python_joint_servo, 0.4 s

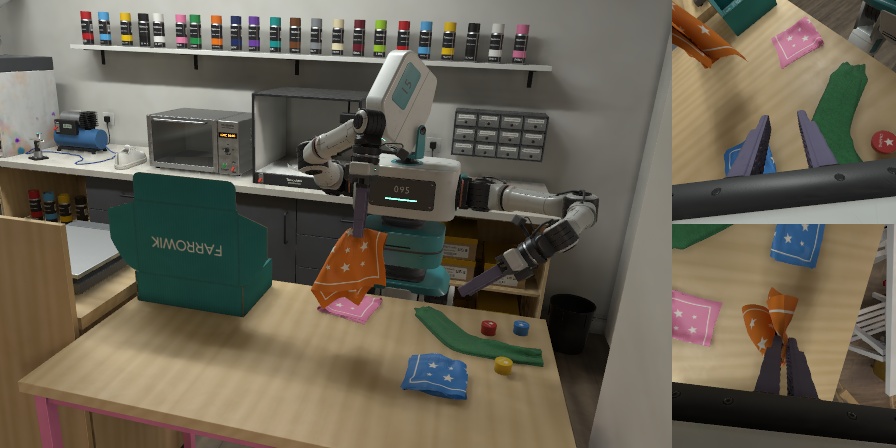R joints 114 2 -77 48 -90 108 -43, 569 -36 322, 20 0 -98, 98 1 20, 8. L joints 102 61 -100 82 -38 80 -102, 484 232 175, -7 -73 -68, -89 35 -28, 39. Torso joints 328. Base. Camera 1767 224 747, -92 -24 -32, -27 96 4
right.servo_j([1.985, 0.033, -1.337, 0.835, -1.572, 1.892, -0.753])
right.gripper.move(0.008)
left.servo_j([1.780, 1.072, -1.751, 1.425, -0.663, 1.400, -1.782])
left.gripper.move(0.039)
torso.move(0.328)
base.move(0.000, 0.000, 0.000)

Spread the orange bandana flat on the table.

right.servo_j([2.047, 0.070, -1.413, 0.913, -1.433, 1.896, -0.687])
right.gripper.move(0.005)
left.servo_j([1.706, 1.058, -1.735, 1.414, -0.494, 1.314, -1.678])
left.gripper.move(0.035)
